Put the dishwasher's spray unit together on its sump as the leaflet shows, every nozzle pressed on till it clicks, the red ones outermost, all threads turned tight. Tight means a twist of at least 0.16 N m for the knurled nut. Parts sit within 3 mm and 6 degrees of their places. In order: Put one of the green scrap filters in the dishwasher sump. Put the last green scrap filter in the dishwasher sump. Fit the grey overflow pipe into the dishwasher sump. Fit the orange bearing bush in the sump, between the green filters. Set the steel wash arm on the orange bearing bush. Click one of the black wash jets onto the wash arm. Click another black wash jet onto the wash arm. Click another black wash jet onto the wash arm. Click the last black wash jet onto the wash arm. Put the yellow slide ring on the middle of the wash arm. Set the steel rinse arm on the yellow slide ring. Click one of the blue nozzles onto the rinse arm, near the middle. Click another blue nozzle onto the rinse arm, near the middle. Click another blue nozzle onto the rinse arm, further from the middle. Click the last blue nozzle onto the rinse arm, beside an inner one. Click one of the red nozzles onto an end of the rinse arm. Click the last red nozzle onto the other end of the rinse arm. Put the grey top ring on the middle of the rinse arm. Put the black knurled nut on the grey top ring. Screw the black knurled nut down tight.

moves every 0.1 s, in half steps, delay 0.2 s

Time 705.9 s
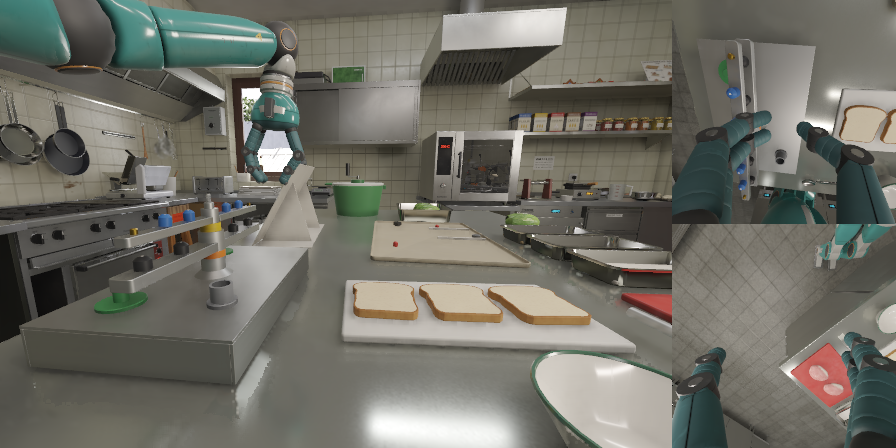C510 R631447194499600499429500571126t500425646i512574647m488574647e575414153 L469502385492600498599508490027t500523645i512478647m488478647e425461332

B515472504
B516471505
B517470505
B517470505
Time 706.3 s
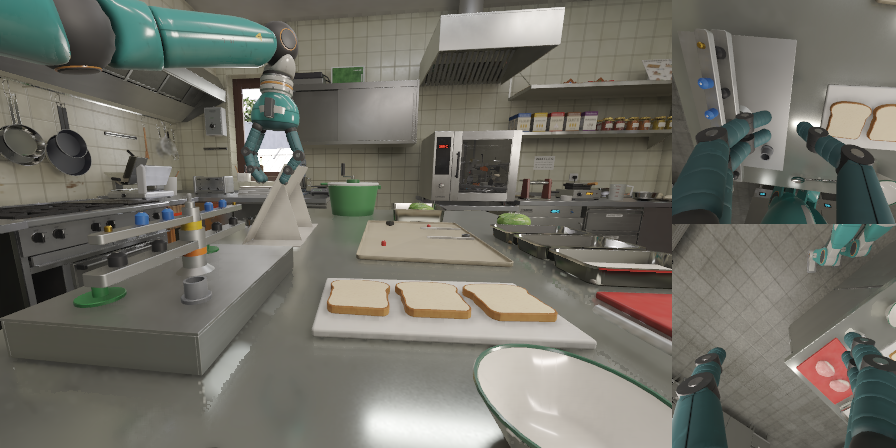C509 R633443195499600499428500569126t500425646i512574647m488574647e578411153 L469499383492600498599508492027t500523645i512478647m488478647e426457330

B518469505
B518467505
B519466505
B519466505
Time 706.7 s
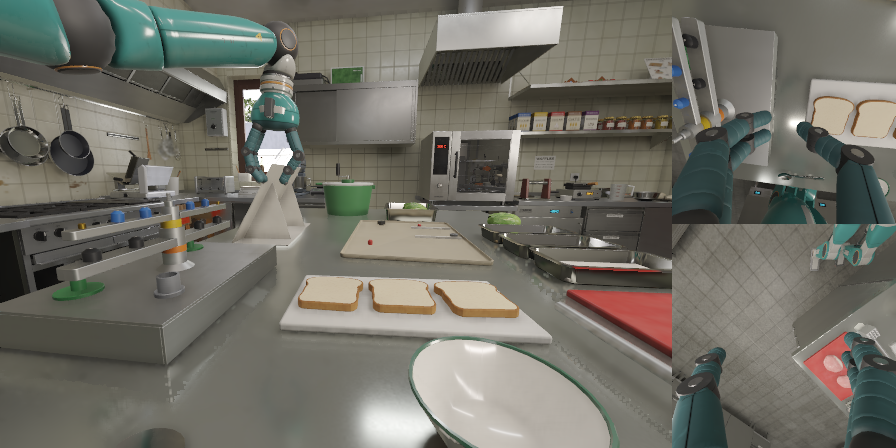C509 R633446188499600499430500572126t500425646i512574647m488574647e576413148 L475501381491600498599508488027t500523645i512478647m488478647e430459330

B520465505
B520464506
B521463506
B521463506
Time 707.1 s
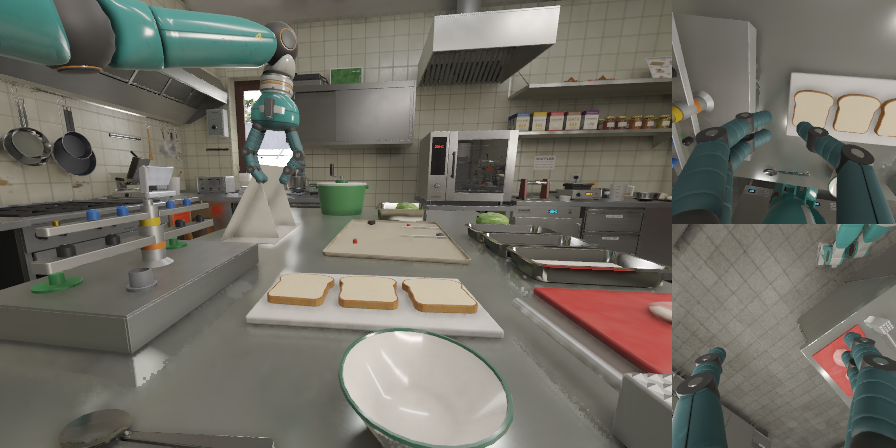C510 R632445195499600499429500570126t500425646i512574647m488574647e576413153 L470500385492600498599508490027t500523645i512478647m488478647e426459332

B521462506
B521462506
B522461506
B522460506
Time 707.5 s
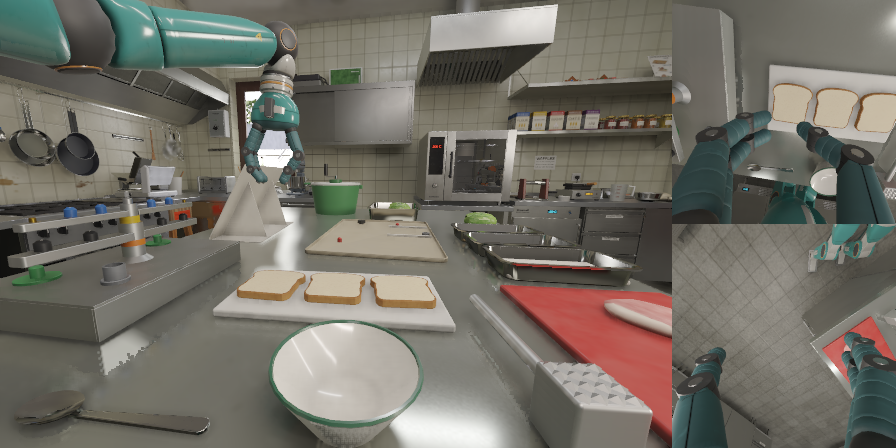C510 R633445192499600499430500571126t500425646i512574647m488574647e577412151 L473500384491600498599508489027t500523645i512478647m488478647e429458332

B523460506
B523460506
B523460506
B523459507
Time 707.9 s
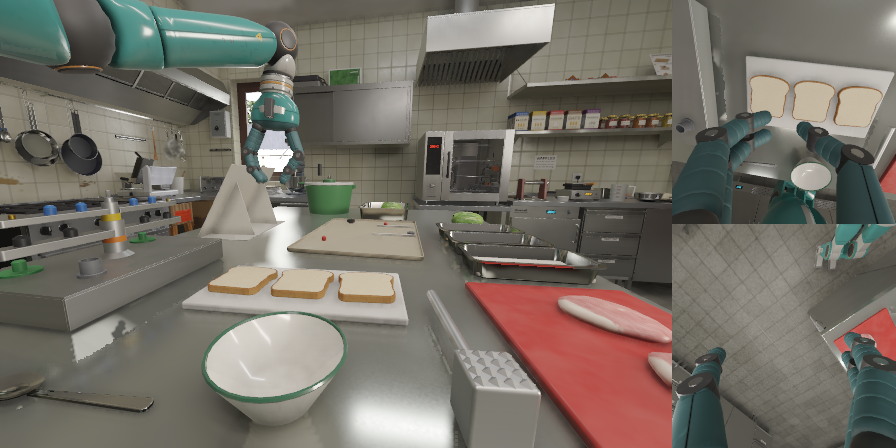C510 R634444195499600499429500570126t500425646i512574647m488574647e578411153 L472499385491600498599508490027t500523645i512478647m488478647e429457332

B523459507
B523459506
B523459506
B523459507
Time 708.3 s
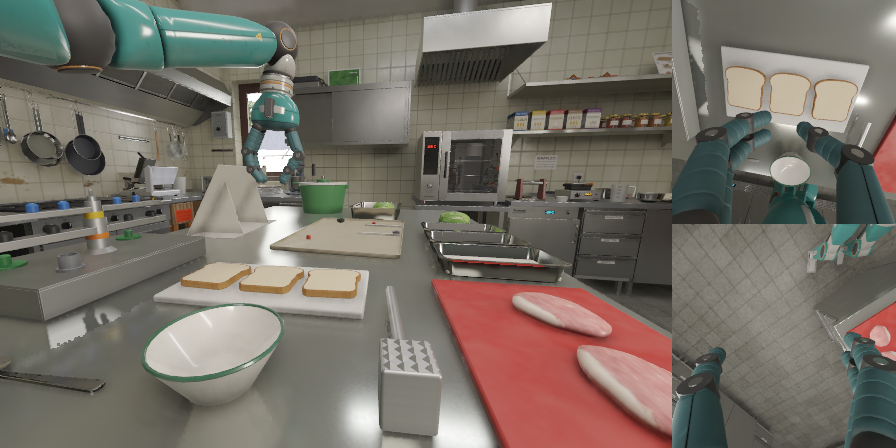C510 R628449191499600499430500571126t500425646i512574647m488574647e572417150 L468504382491600498599508490027t500523645i512478647m488478647e424463330

B523458507
B523458506
B523459506
B524459506
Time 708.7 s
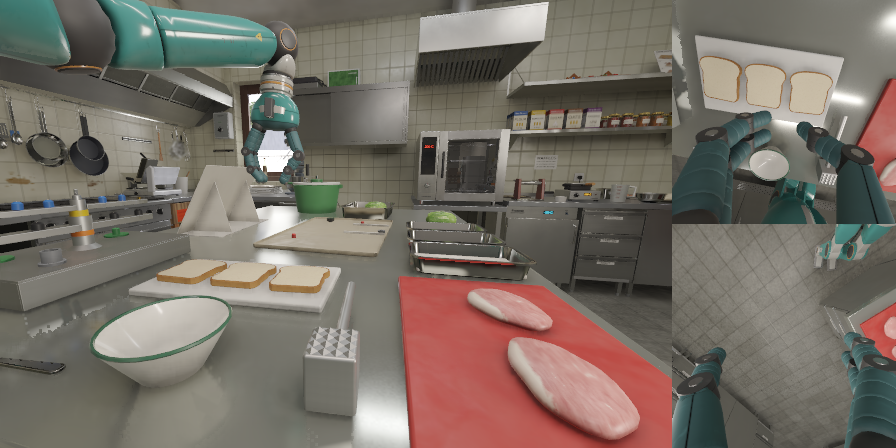C510 R633446194499600499429500571126t500425646i512574647m488574647e577413153 L472501384492600498599508490027t500523645i512478647m488478647e428459332

B523459507
B523459507
B523460506
B523460506
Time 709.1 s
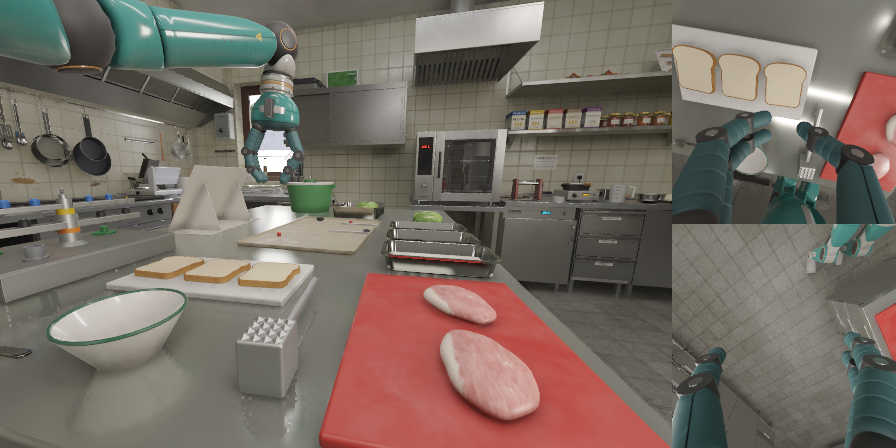C510 R633446194499600499429500570126t500425646i512574647m488574647e577413153 L471501384492600498599508491027t500523645i512478647m488478647e427459331

B522460506
B522461506
B521462506
B521462506
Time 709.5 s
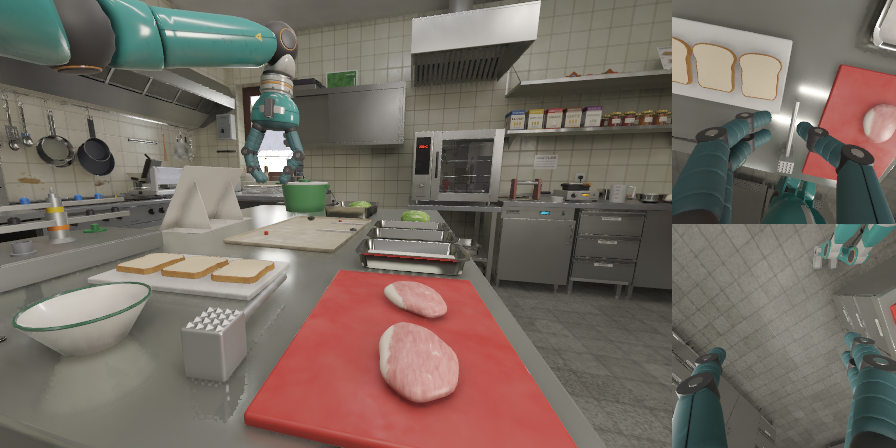C510 R634448196499600499428500569126t500425646i512574647m488574647e579415154 L469503384492600498599508492027t500523645i512478647m488478647e426461330

B521462506
B521463506
B521464506
B520464505
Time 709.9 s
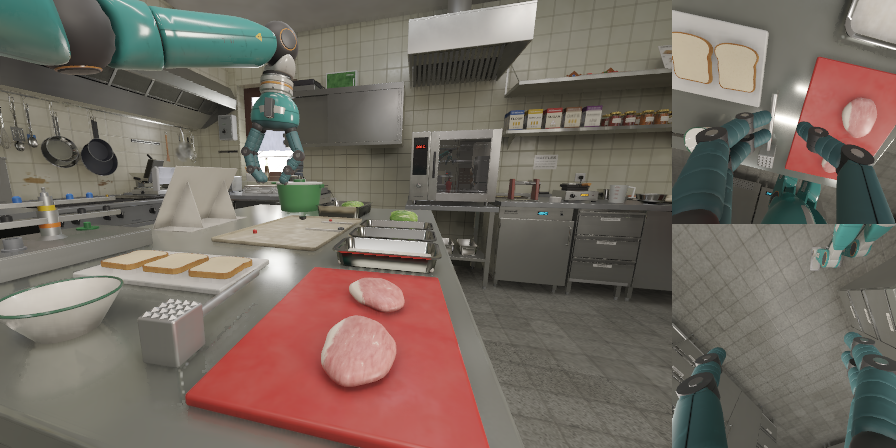C510 R630447194499600499430500571126t500425646i512574647m488574647e576414153 L470502385492600498599508490027t500523645i512478647m488478647e428460332

B519465505
B519466505
B519467505
B518468505
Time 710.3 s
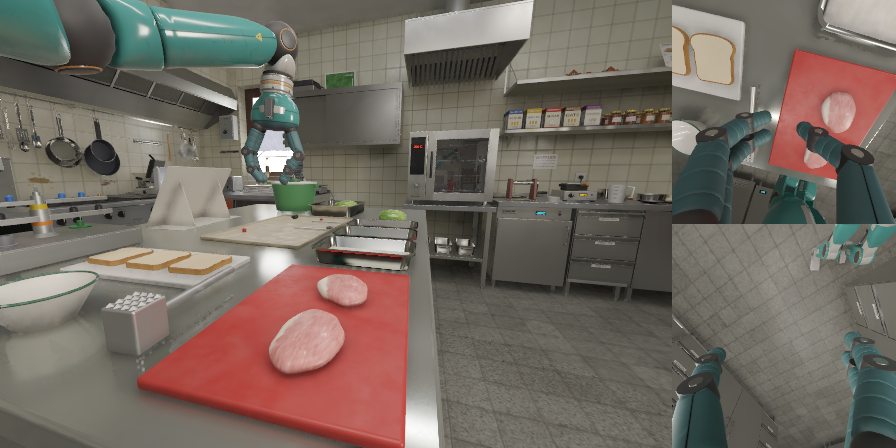C510 R633444197499600499429500571126t500425646i512574647m488574647e577411155 L471499387491600498599508490027t500523645i512478647m488478647e427458334

B517469505
B517470505
B516471505
B516472504
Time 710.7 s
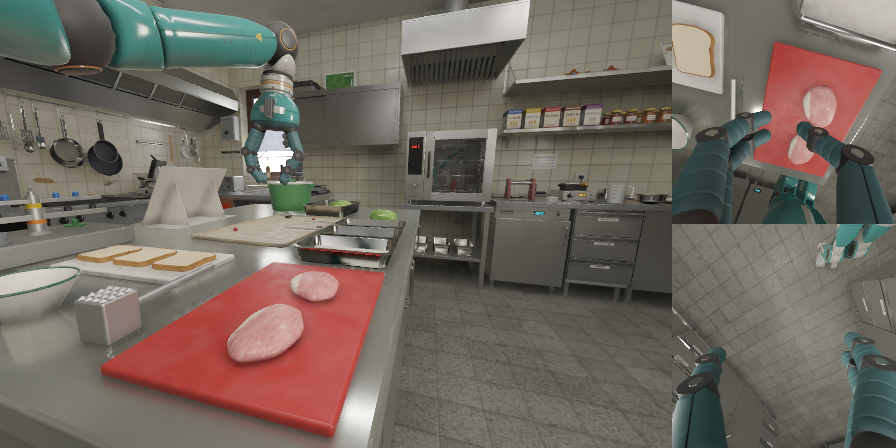C510 R634443196499600499429500571126t500425646i512574647m488574647e578410155 L473498386491600498599508490027t500523645i512478647m488478647e429456334

B515473504
B514475504
B514476504
B513477504
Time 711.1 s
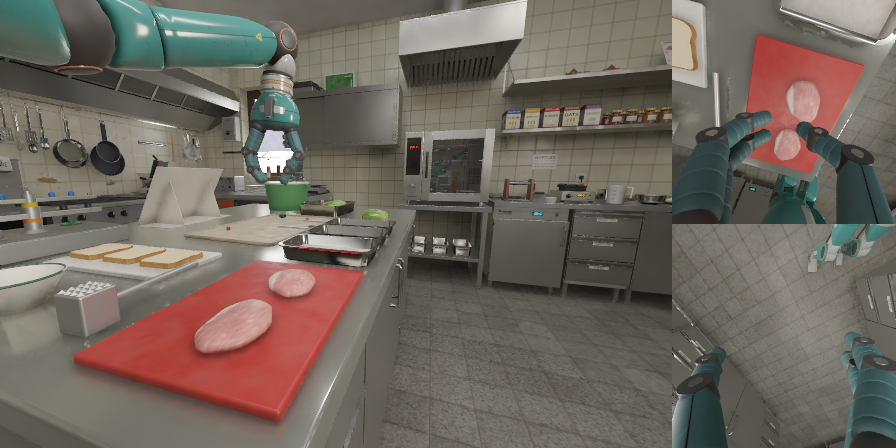C510 R630446195499600499429500571126t500425646i512574647m488574647e574413154 L469501386491600498599508490027t500523645i512478647m488478647e425459334

B512477504
B512479503
B511480503
B510482503
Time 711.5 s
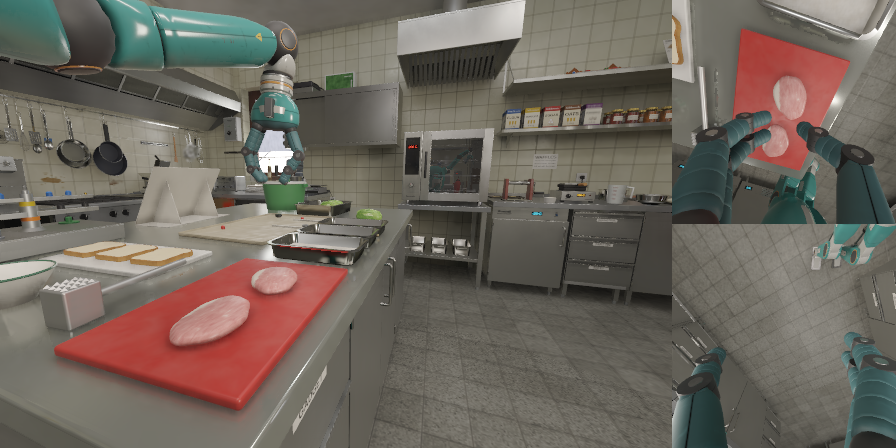C510 R630448194499600499429500570126t500425646i512574647m488574647e574415153 L467503384491600498599508491027t500523645i512478647m488478647e423461331

B509483503
B509485502
B508486502
B507487502
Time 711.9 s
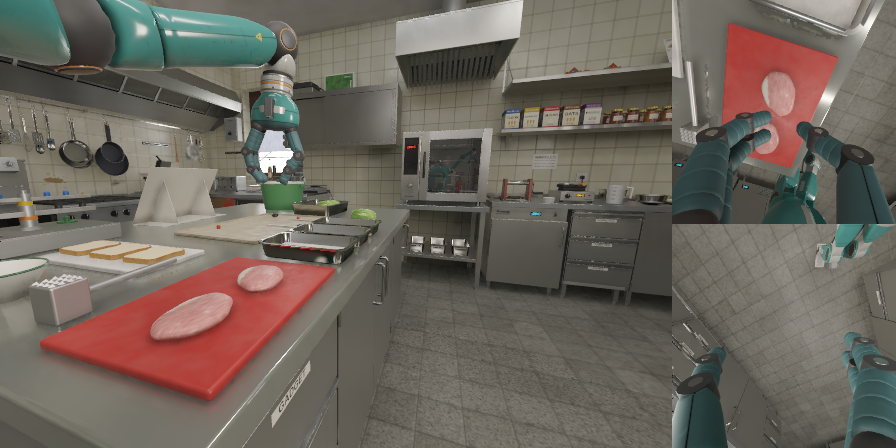C510 R632444197499600499429500570126t500425646i512574647m488574647e576411156 L469499387491600498599508491027t500523645i512478647m488478647e426457334

B506488502
B506490501
B505492501
B504493501
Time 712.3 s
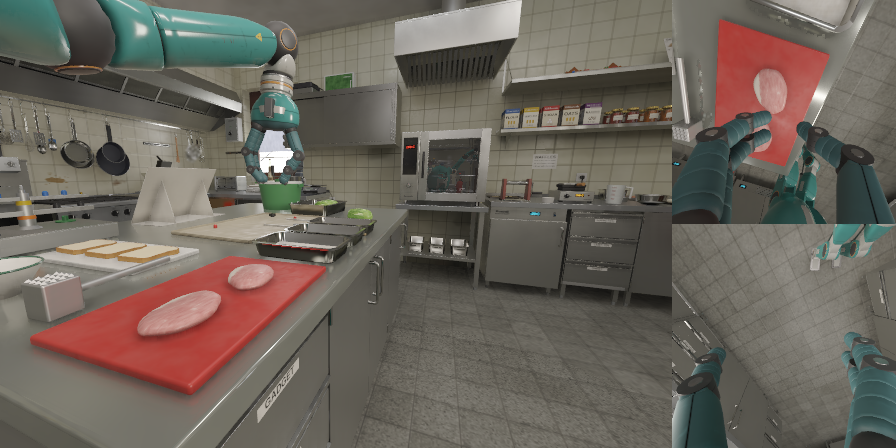C509 R631445196499600499428500570126t500425646i512574647m488574647e575412154 L467500384491600498599508491027t500523645i512478647m488478647e424458332

B503494501
B502496501
B502497500
hold
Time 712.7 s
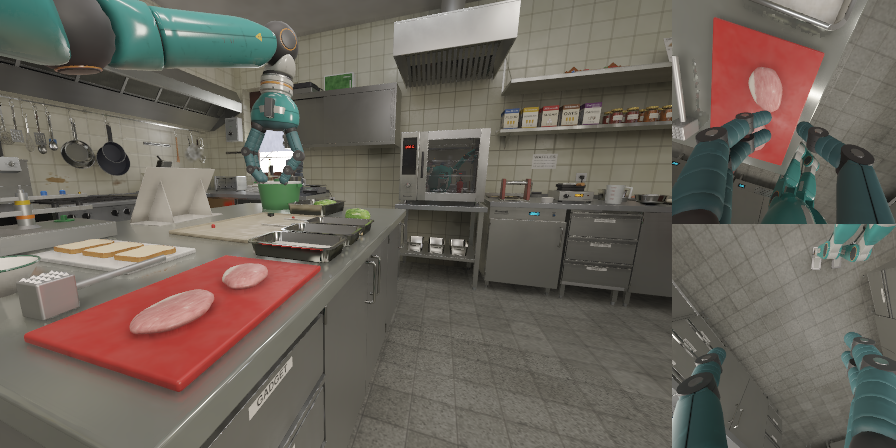C509 R628447193499600499430500572126t500425646i512574647m488574647e571414153 L469502386491600498599508489027t500523645i512478647m488478647e424461334

B502500501
B504500502
B508500503
B513500504
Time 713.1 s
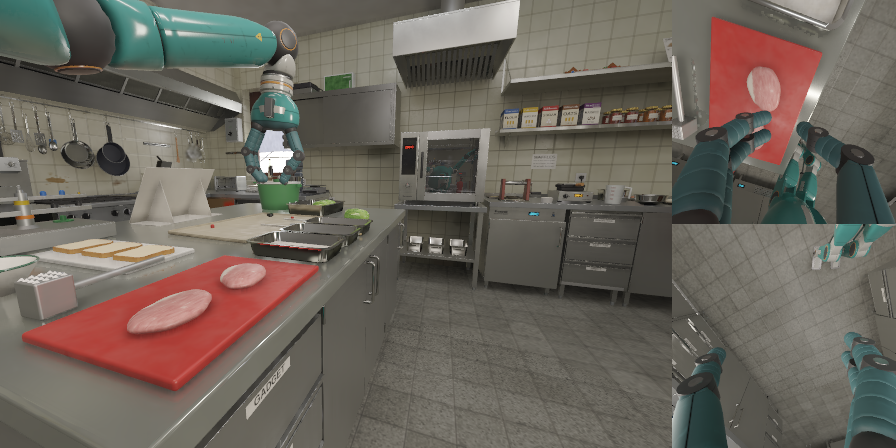C509 R628447194499600499430500572126t500425646i512574647m488574647e571414153 L469502386491600498599508489027t500523645i512478647m488478647e424461334

B517499506
B521499507
B525499508
B529499510
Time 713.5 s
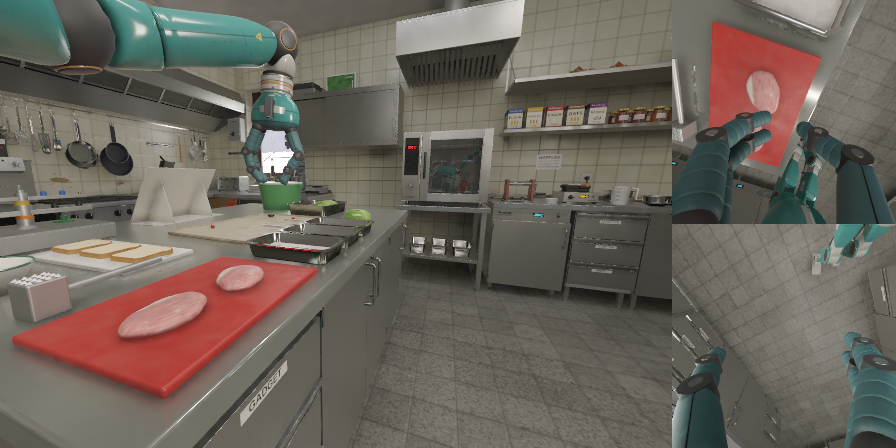C510 R628447191499600499430500572126t500425646i512574647m488574647e572414151 L470502384492600498599508489027t500523645i512478647m488478647e425460332

B532499511
B535500512
B539500513
B543499515
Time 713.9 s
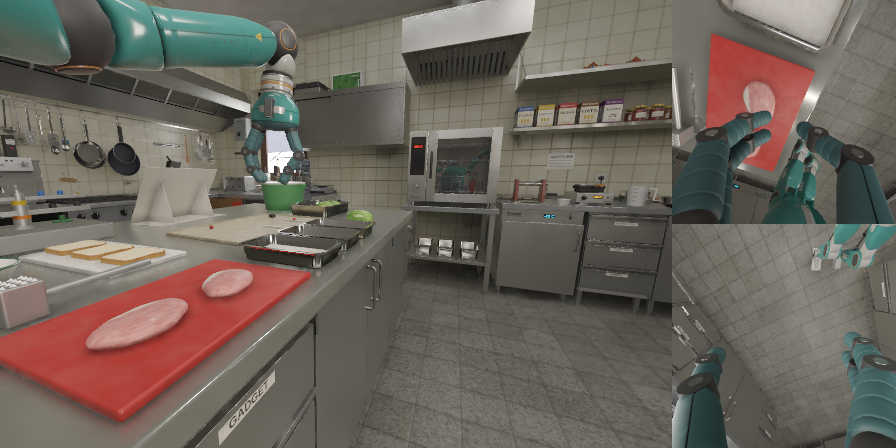C510 R630448196499600499430500571126t500425646i512574647m488574647e573415156 L469503388492600498599508490027t500523645i512478647m488478647e425462336

B546499516
B549499516
B552499517
B554499519
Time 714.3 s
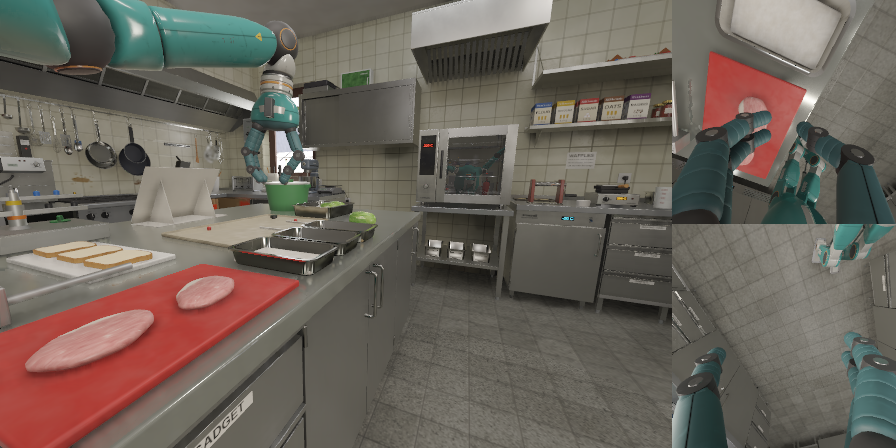C510 R632446197499600499430500571126t500425646i512574647m488574647e575413156 L471501388492600498599508490027t500523645i512478647m488478647e427459336

B557499520
B560499520
B563499521
B565499522
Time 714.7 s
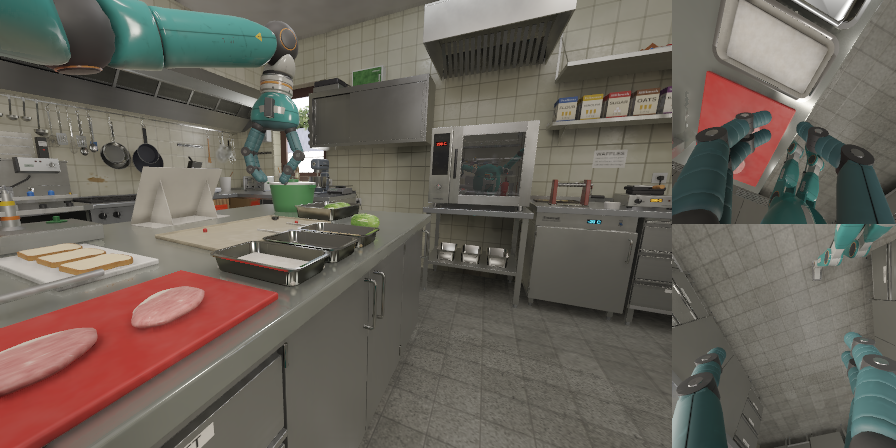C511 R633445201499600499429500570126t500425646i512574647m488574647e577412159 L470500390492600498599508491027t500523645i512478647m488478647e426459337

B567499523
B569499523
B570499524
B572499525
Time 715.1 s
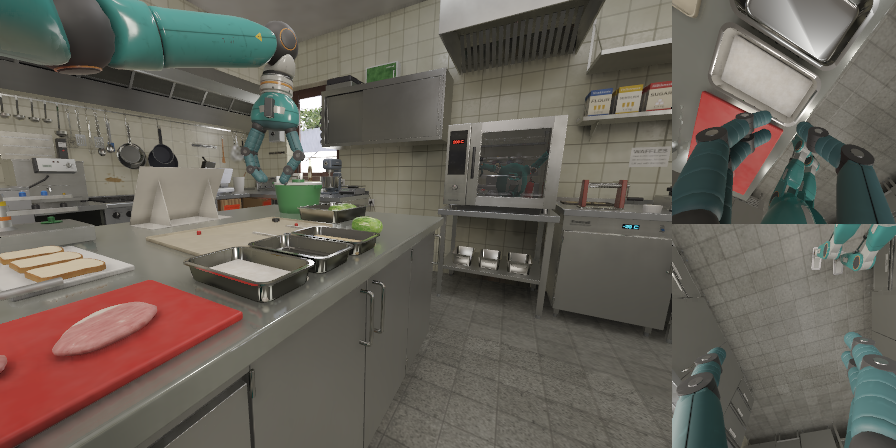C510 R630445197499600499429500570126t500425646i512574647m488574647e574412156 L468500387492600498599508490027t500523645i512478647m488478647e424458335

B573499525
B574499525
B575500525
B576500526
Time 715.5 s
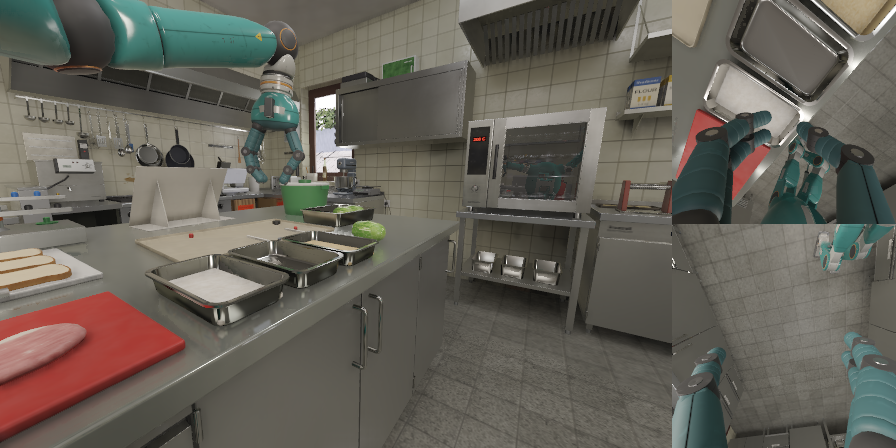C510 R634442199499600499429500570126t500425646i512574647m488574647e578409158 L472496389492600498599508490027t500523645i512478647m488478647e428455337

B576499526
B576499526
B577499526
B576499526
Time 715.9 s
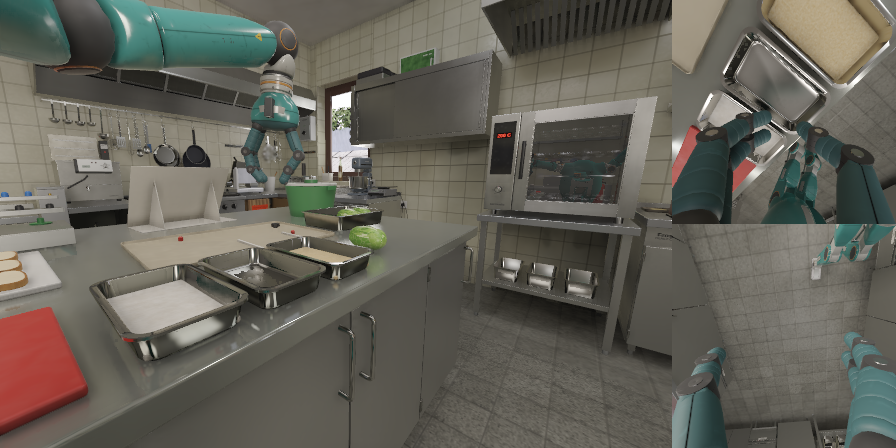C510 R638448199499600499428500570126t500425646i512574647m488574647e582415157 L473503387492600498599508492027t500523645i512478647m488478647e430461334

B576499526
B576499526
B575499525
B573499525
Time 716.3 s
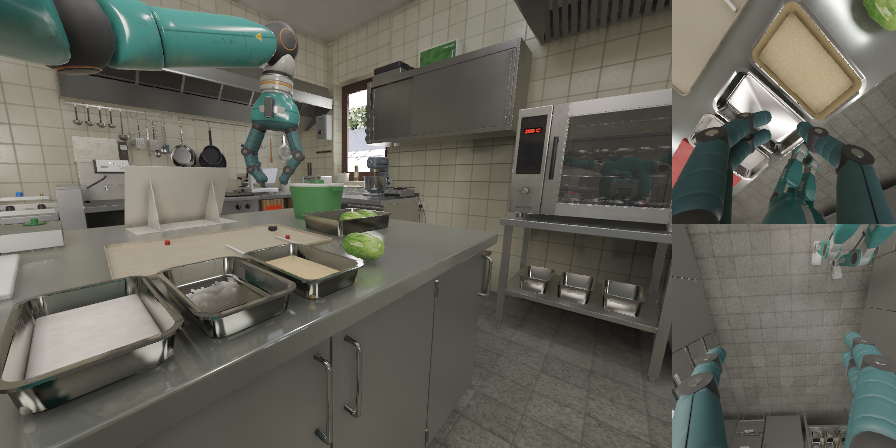C510 R633447201499600499428500570126t500425646i512574647m488574647e577414159 L469501389492600498599508492027t500523645i512478647m488478647e426460336

B572499524
B571499524
B569499524
B567500523
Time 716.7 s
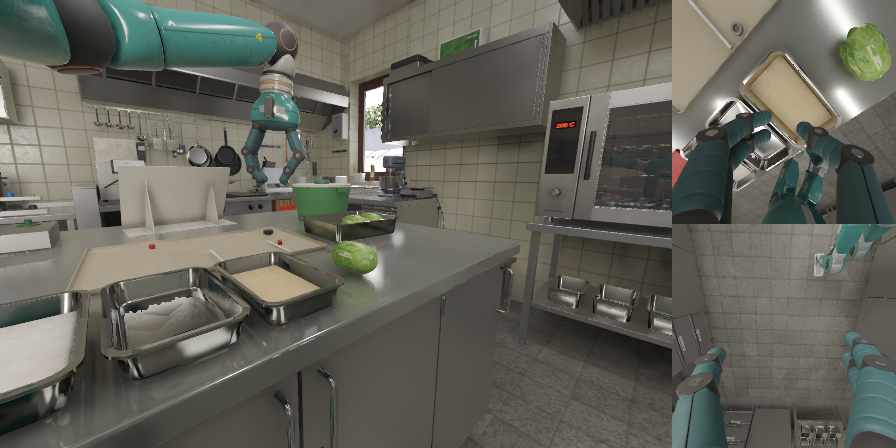C510 R631447194499600499430500571126t500425646i512574647m488574647e578414157 L471502386491600498599508490027t500523645i512478647m488478647e428460335

B565499522
B563499521
B561499521
B559499520
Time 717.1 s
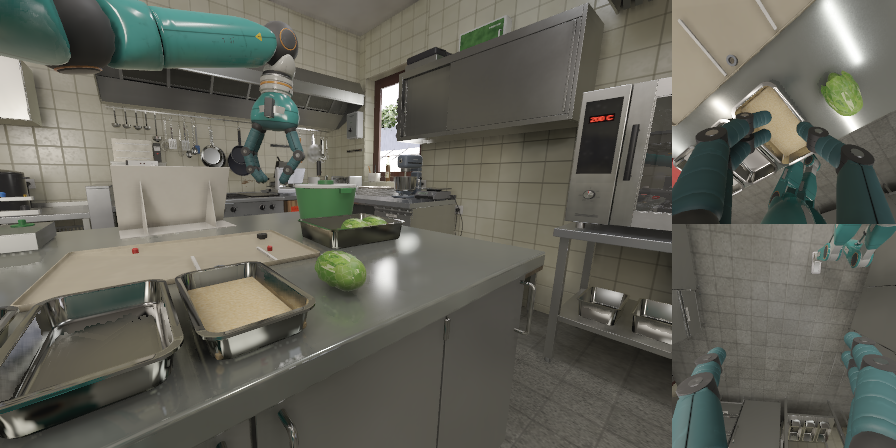C510 R630445202499600499429500571126t500425646i512574647m488574647e574412161 L469500392491600498599508490027t500523645i512478647m488478647e425458340

B555499519
B552499518
B549499517
B547499516
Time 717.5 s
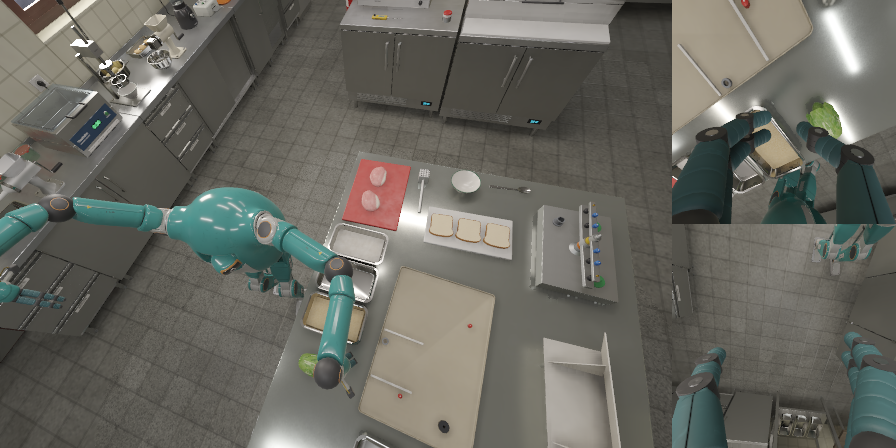C562 R230704297500600501599500489126t500425646i512574647m488574647e248671364 L475759249505600507417508446027t500523645i512478647m488478647e477717318

B544499515
B540499513
B536499512
B533499511
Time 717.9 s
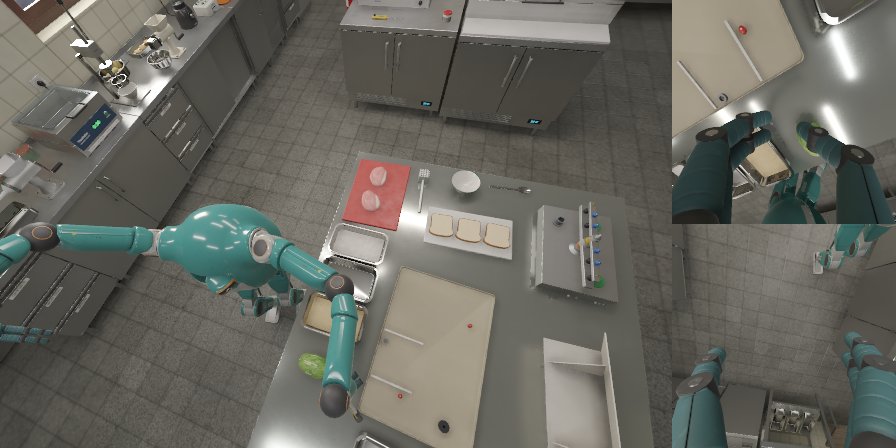C562 R232704270500600501600500494126t500425646i512574647m488574647e247671339 L479759235505600507419508442027t500523645i512478647m488478647e477717304

B529500510
B525500509
B521499507
B518499506
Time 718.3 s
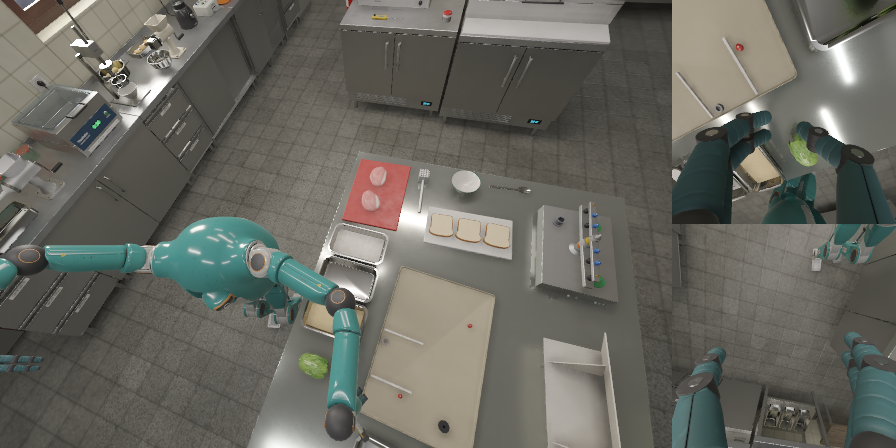C562 R234704252500600501600500497126t500425646i512574647m488574647e246671321 L482759225505600507421508439027t500523645i512478647m488478647e478717294

B514500505
B510500503
B506500502
hold
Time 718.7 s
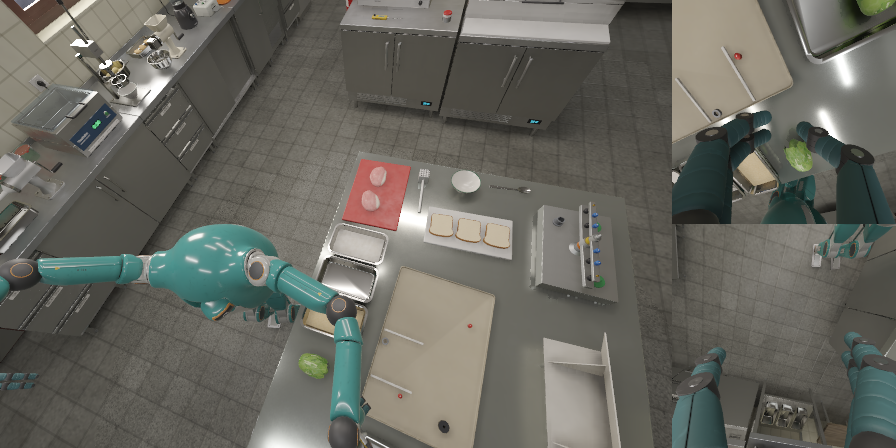C562 R235704242500600501600500499126t500425646i512574647m488574647e247671311 L484759220505600508423508437027t500523645i512478647m488478647e479717288

hold
hold
hold
hold
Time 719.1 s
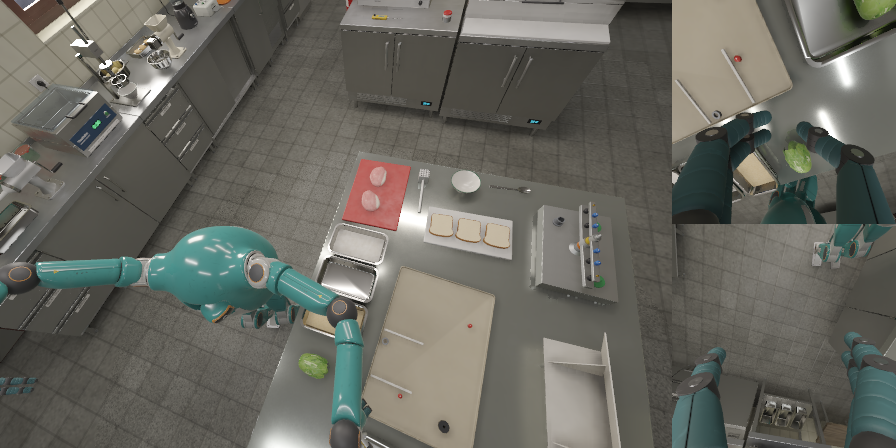C562 R236704240500600501600500500126t500425646i512574647m488574647e247671309 L485759219504600508423508437027t500523645i512478647m488478647e479717287

L513494501500506500500
L528490506499514501500
L545506508499522501500
L555528510499530501500
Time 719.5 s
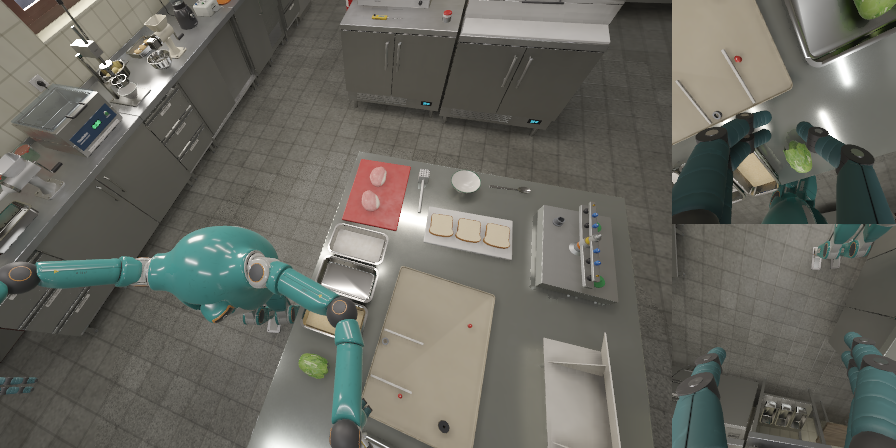C562 R236704240500600501600500500126t500425646i512574647m488574647e247671309 L486758219505600508422508438027t500523645i512478647m488478647e479717287

L557542508499534501500
L554546508499534501500
L551550511499534501500
L550552513499536501500
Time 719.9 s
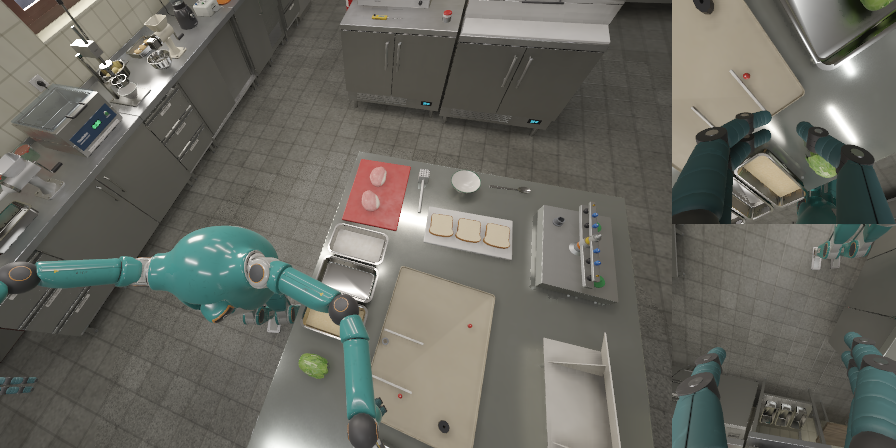C562 R236704240500600501600500500126t500425646i512574647m488574647e247671309 L497763221505600506411507456027t500523645i512478647m488478647e480718290

L548552511497536500500
L548554511497534500500
L545554511497534500500
L542556511499536501500
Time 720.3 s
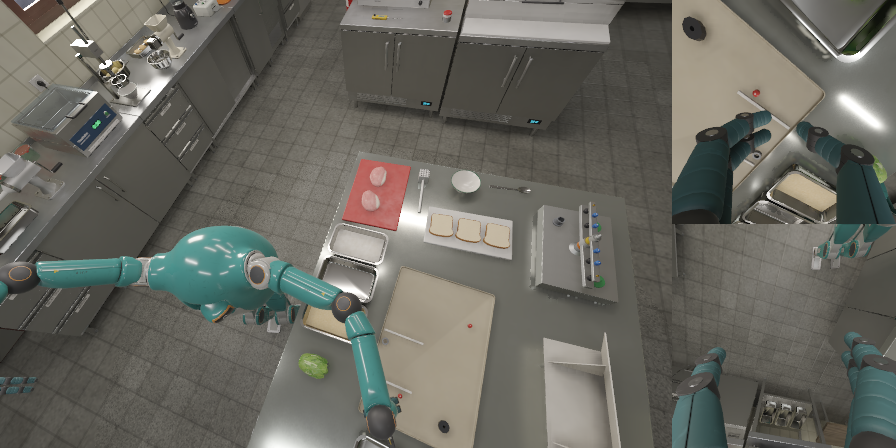C562 R236704240500600501600500500126t500425646i512574647m488574647e247671309 L507774223505600503402505480027t500523645i512478647m488478647e482722292

L542558511497536500500
L541560510497534500500
L535560510499534499500
L530560510499532499500
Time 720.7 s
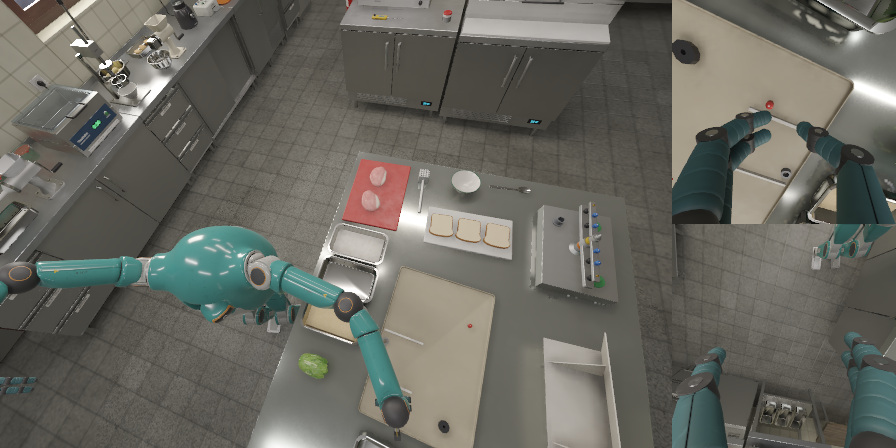C562 R236704240500600501600500500126t500425646i512574647m488574647e247671309 L516784226505600501400505503027t500523645i512478647m488478647e483726293

L523552508499524499500
L513542504500514500500
L506524500500508500500
hold
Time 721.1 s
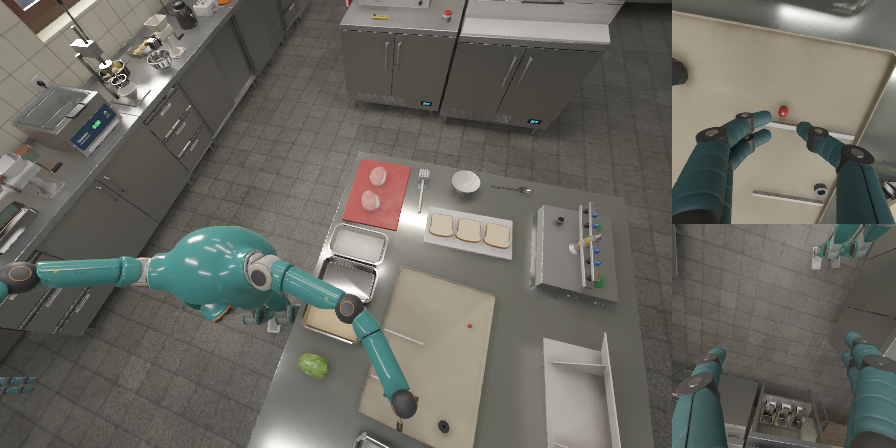C562 R236704240500600501600500500126t500425646i512574647m488574647e247671309 L524798228505600499404505529027t500523645i512478647m488478647e484732293

L500500500
hold
L500502500
L497512500
L497524500
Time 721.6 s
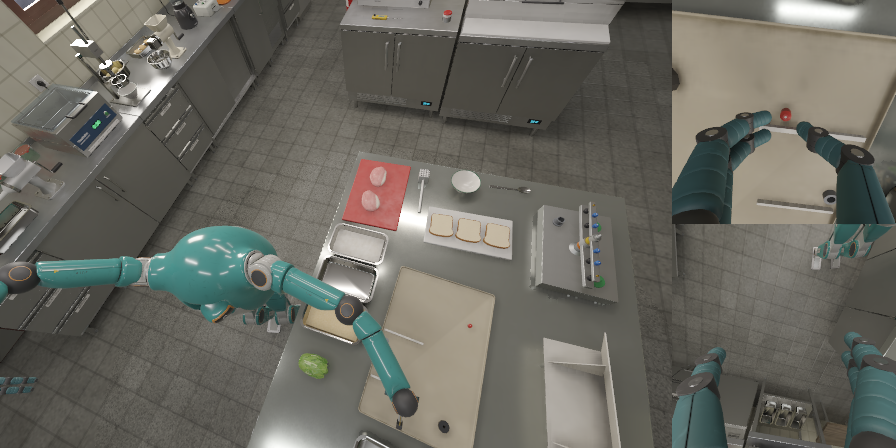C562 R236704240500600501600500500126t500425646i512574647m488574647e247671309 L525801228505600499405505532027t500523645i512478647m488478647e483734292

L497532500
L500534500
L500528500
L500518500
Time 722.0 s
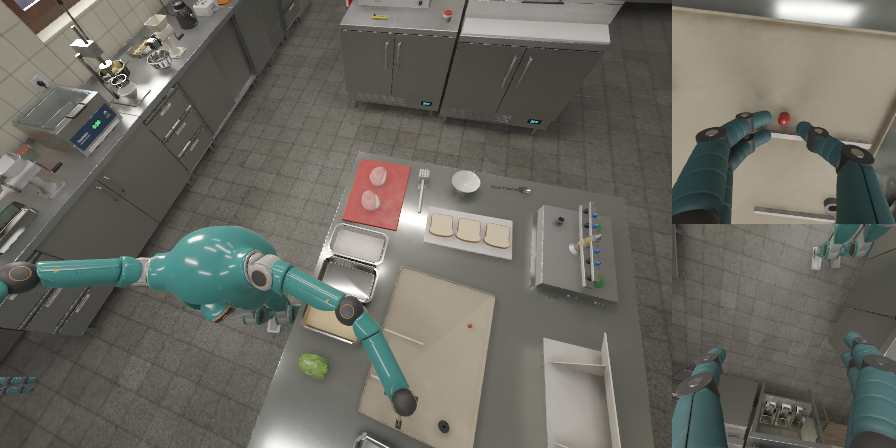C562 R236704240500600501600500500126t500425646i512574647m488574647e247671309 L524806228505600499405505532027t500523645i512478647m488478647e483735292

L500508500
hold
hold
hold
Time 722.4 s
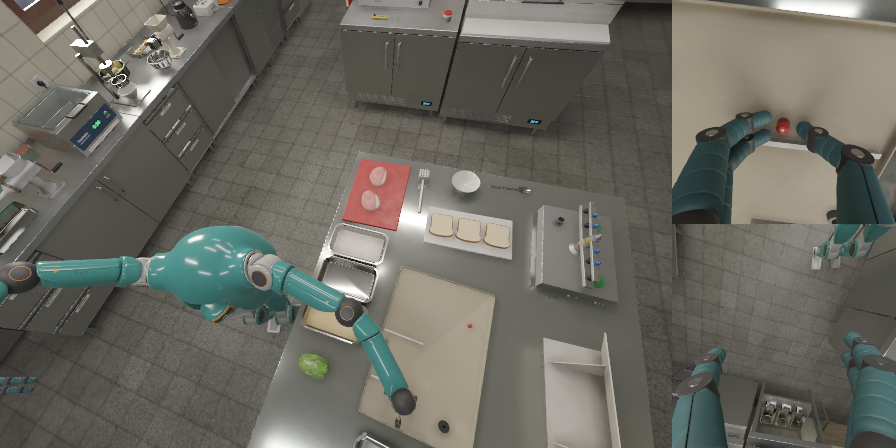C562 R236704240500600501600500500126t500425646i512574647m488574647e247671309 L524810228505600499405505532027t500522645i512478647m488478647e483737291

L500500500t500496500i500505500m500505500
L500498500499498499500
L501496501t500496500i500506500m500505500
Lt500496500i500506500m500505500
Lt500496500i500506500m500505500
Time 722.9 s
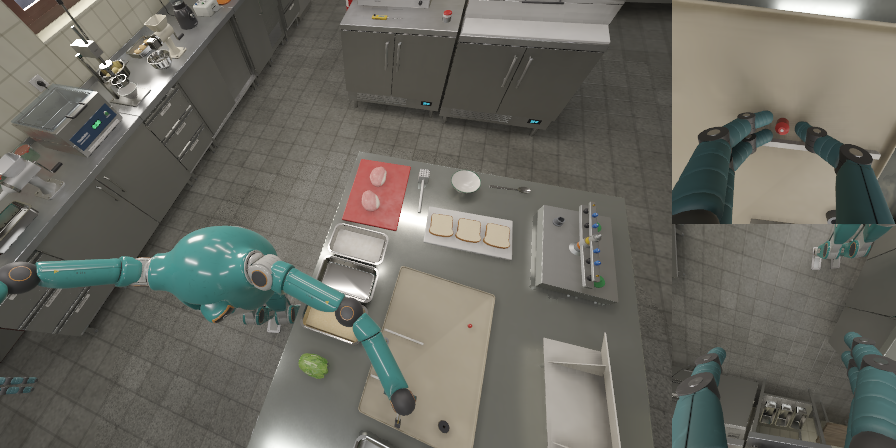C562 R236704240500600501600500500126t500425646i512574647m488574647e247671309 L524810228505600499405505532023t500521645i512480647m488480647e483737292

Lt500496500i500506500m500505500
Lt500496501i500506500m500505500
Lt500496501i500506500m500505500
Lt500501500i500501499m500505500
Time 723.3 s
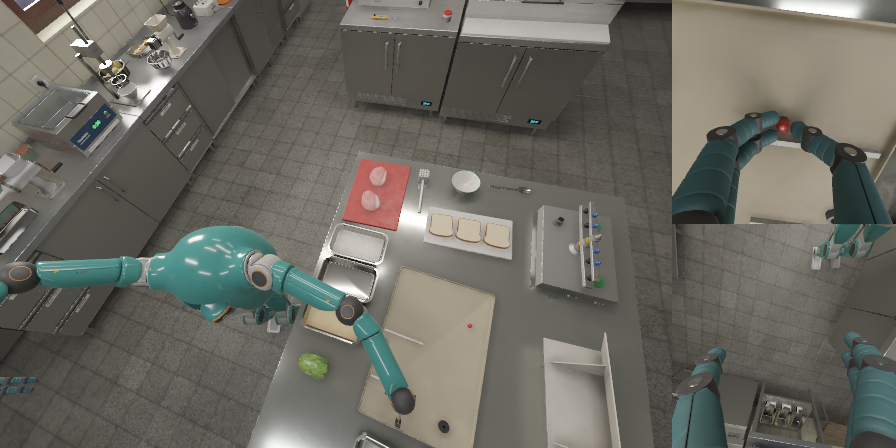C562 R236704240500600501600500500126t500425646i512574647m488574647e247671309 L524809228505600498405506531011t500515645i512488647m488487647e483737292

Lm500506500
Lt500495498i500505498m500502499
Lt500490497i500507498m500502498
L500496500t500491498i500505499m500500499
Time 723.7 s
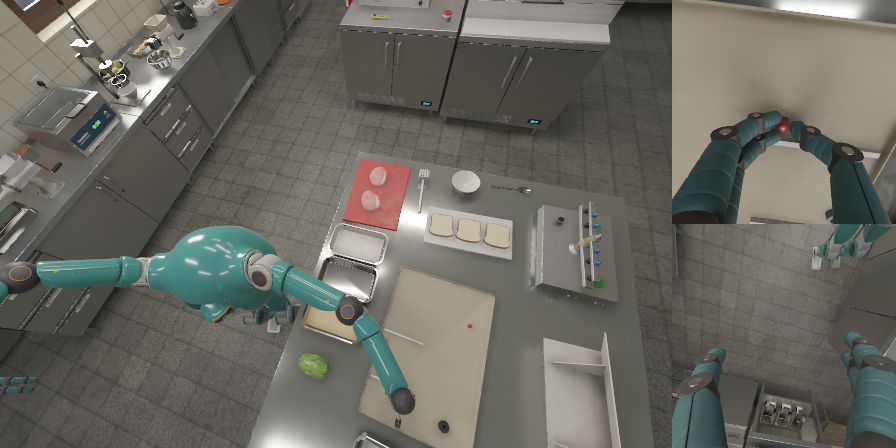C562 R236704240500600501600500500126t500425646i512574647m488574647e247671309 L524809228505600498405506531008t500516646i512489647m488491647e483737292

L500486500t500493498m500502499
L500470500i500506498m500504498
L500454500t500495498
L500432500
